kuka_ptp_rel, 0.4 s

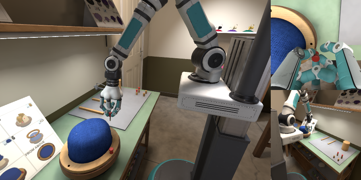R joints -25 27 120 16 28 163, 472 233 961, 3 15 -99, -88 -47 -10, 7, tips 0 -15 148, 28 -9 146, 8 8 146, -5 7 146, 20 7 93. Torso joints 767. Base. Camera 167 740 1349, 30 -86 -40, -94 -34 2

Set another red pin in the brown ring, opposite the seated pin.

PTP_REL {A1 -1.53, A2 4.13, A3 -1.98, A4 1.01, A5 -1.70, A6 1.23}
GRIP(0.0)
